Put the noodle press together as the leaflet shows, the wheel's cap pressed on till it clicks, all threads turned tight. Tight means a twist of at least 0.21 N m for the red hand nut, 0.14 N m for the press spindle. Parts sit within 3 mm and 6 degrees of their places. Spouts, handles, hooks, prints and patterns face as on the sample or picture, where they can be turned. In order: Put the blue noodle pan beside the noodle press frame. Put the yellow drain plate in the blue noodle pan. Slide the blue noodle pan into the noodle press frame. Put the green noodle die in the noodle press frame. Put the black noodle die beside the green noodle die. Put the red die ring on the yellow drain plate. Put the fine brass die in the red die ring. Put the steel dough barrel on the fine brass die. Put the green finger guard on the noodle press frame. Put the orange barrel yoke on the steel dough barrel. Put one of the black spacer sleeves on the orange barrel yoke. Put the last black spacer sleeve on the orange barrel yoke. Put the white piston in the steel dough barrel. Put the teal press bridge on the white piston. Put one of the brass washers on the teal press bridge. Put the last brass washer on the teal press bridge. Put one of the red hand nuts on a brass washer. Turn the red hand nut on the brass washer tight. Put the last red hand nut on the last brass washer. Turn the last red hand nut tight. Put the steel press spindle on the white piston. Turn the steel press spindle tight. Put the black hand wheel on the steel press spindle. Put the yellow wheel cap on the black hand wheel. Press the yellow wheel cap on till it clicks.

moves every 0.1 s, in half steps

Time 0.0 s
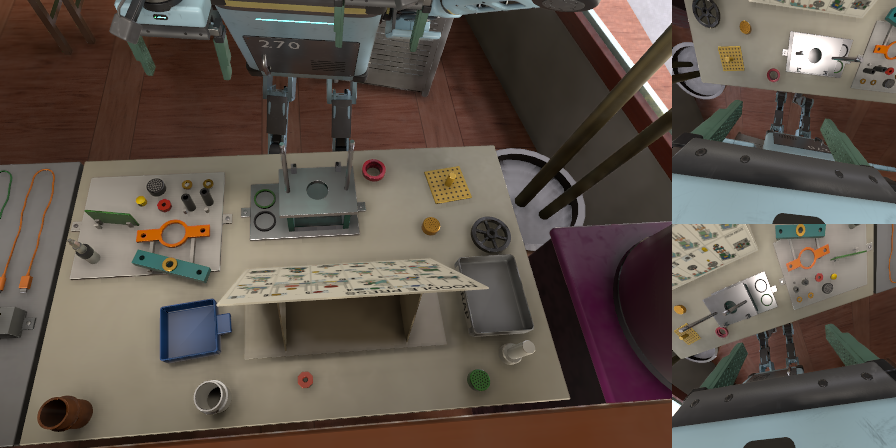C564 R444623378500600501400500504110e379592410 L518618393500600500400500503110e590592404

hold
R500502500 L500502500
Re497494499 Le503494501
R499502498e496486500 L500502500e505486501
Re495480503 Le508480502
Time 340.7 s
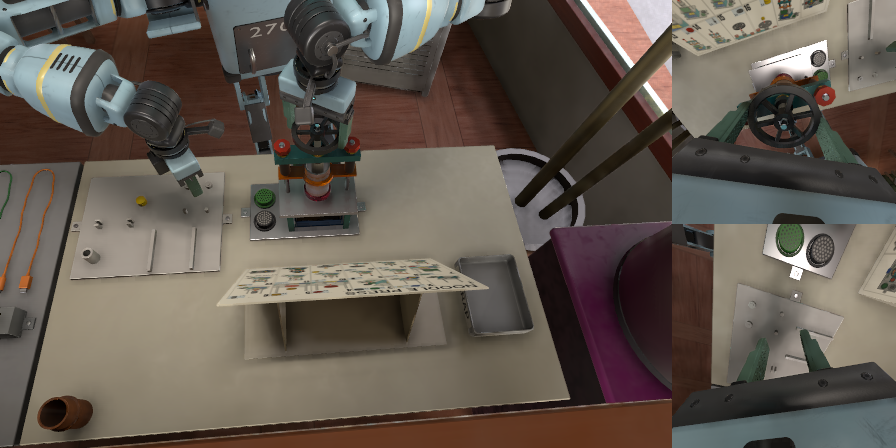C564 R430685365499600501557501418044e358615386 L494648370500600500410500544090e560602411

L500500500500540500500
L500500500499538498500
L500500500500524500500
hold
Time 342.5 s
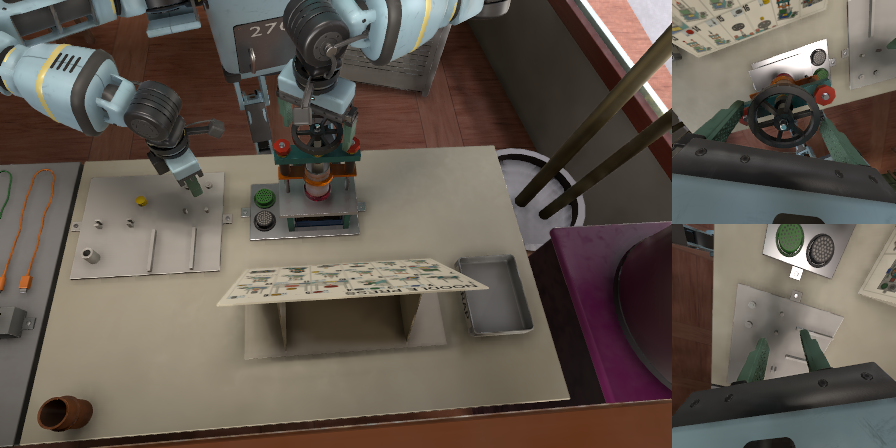C564 R430685365499600501557501418044e358614386 L494648370500600501410500543106e560601411

R491506501 L500494500
R479512503 L500484500
R458524508e465534532 L500468500
R440534512e448548551 L505456501
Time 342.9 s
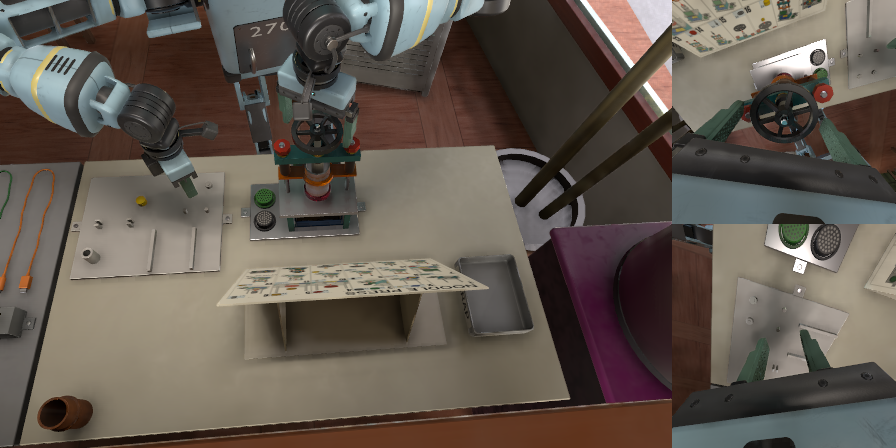C564 R425688366499600501557501418044e354618390 L495644370500600500410500543106e560600411

R425540514 L532456503e519474517
R417544513500500500497 L563460505e545478525
R416546514 L587478507
R417546516498500501500 L599494507500500500500
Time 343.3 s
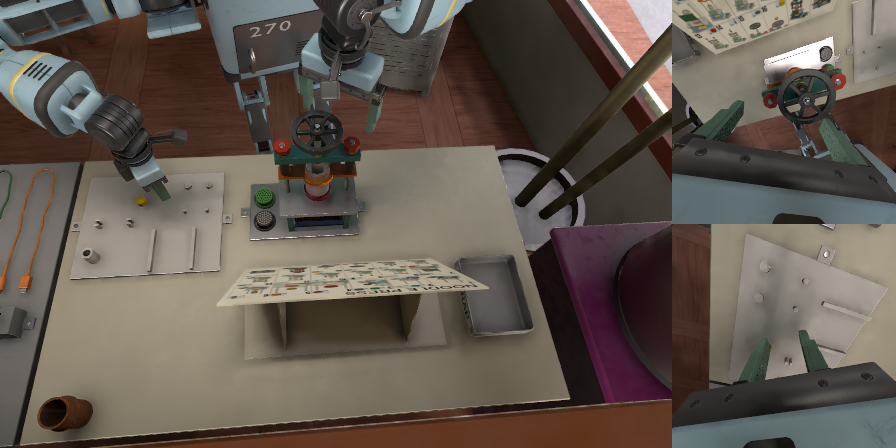C564 R408698369500600501557501418041e342629406 L506636371500600500410500543106e568596416

R423542515 L601500506
R434538513e479518563 L599504507e570510541
R451530507 L601508506e567508544
R472520504 L602508505
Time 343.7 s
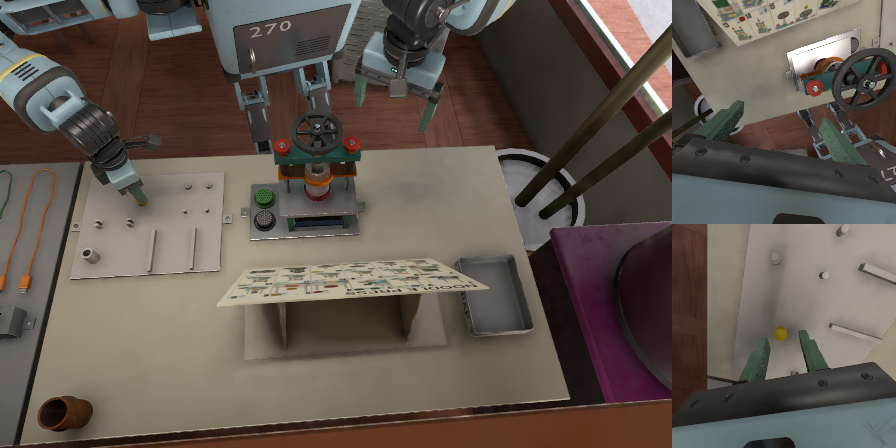C564 R393706372500600501557501418041e336634421 L529637373500600500410500543106e584599425

R488514500 L601508506
R496512500 L599508507
R498508501 L592508507
L582506506499500498500
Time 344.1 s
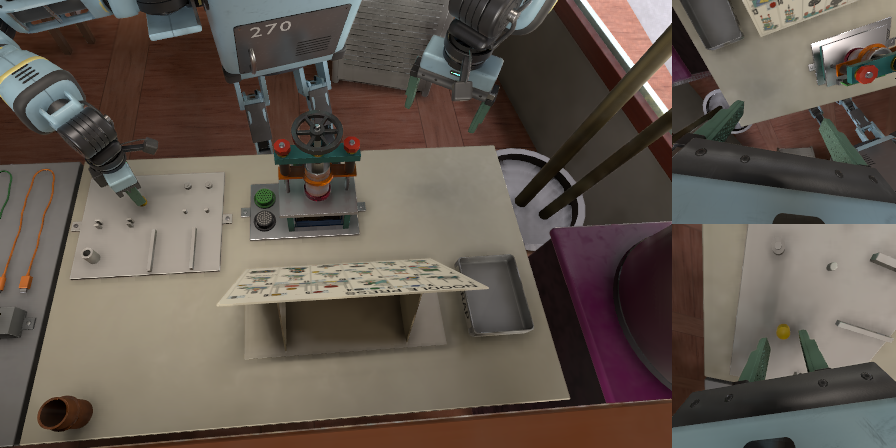C564 R391709372500600500557500418041e336634422 L551639374500600500410500543106e596604435

L558504504
L533502502e513498518
L514500501
L504498500
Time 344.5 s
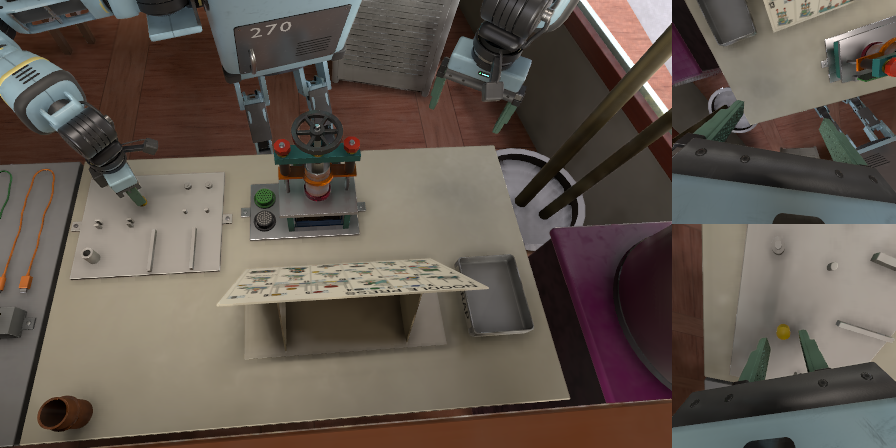C564 R391709372500600501557501418041e336635422 L560639375500600500410501543106e600604439

hold
hold
R500508500
R498518501
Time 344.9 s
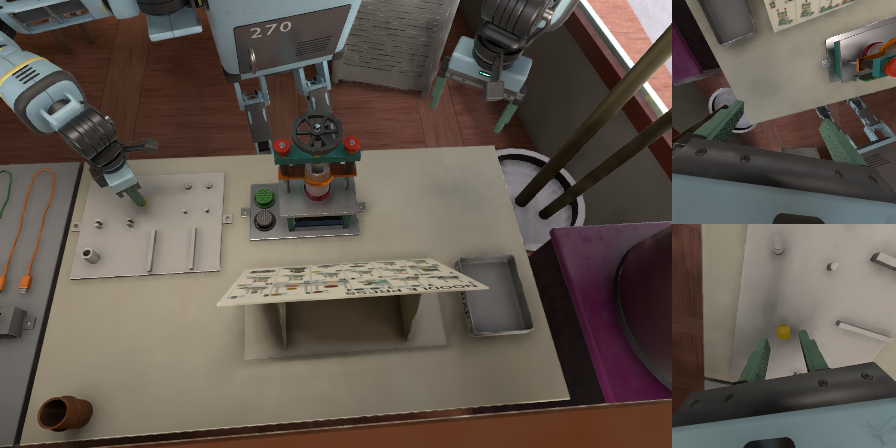C564 R391709372500600500557501418041e336635421 L560639375501600500410501543106e600604439

R497530499
R497534499e503488482
R500530500e504490484
R500522500
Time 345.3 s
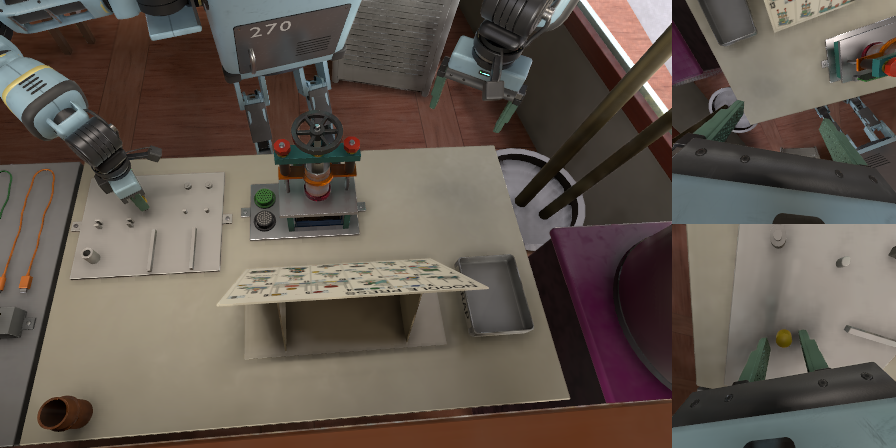C564 R391716372500600501557501418041e337633419 L560639375501600499410501543106e600604439

R500512500
hold
hold
R500500500500500500460
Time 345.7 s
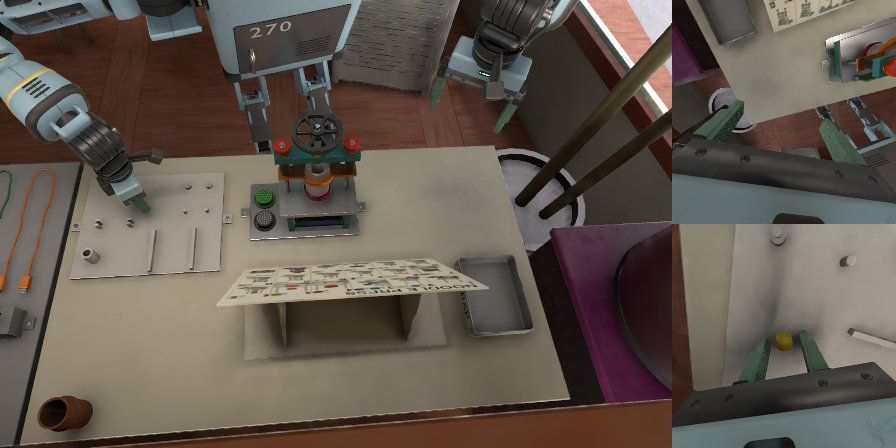C564 R391717372500600500557501418041e337633418 L560639375501600500410501543106e600604439

hold
hold
hold
hold
hold
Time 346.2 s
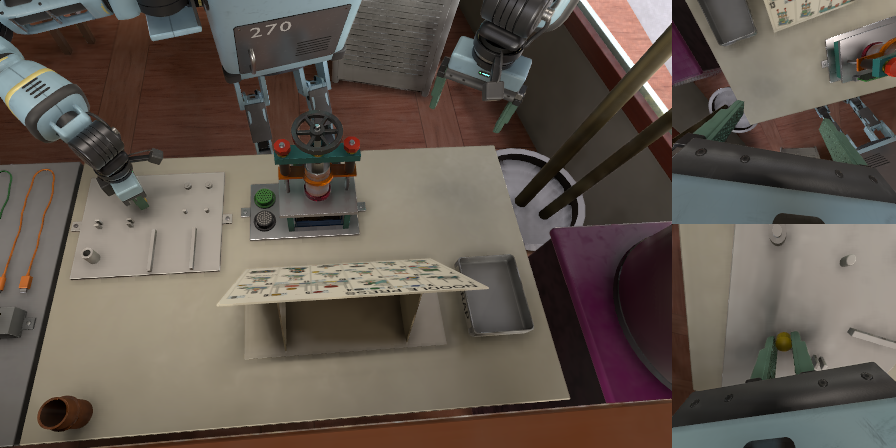C564 R391717372500600501557501418021e337633418 L560639375501600500410501543106e600604439

R500492500
R503480501
R514466501
R530452499
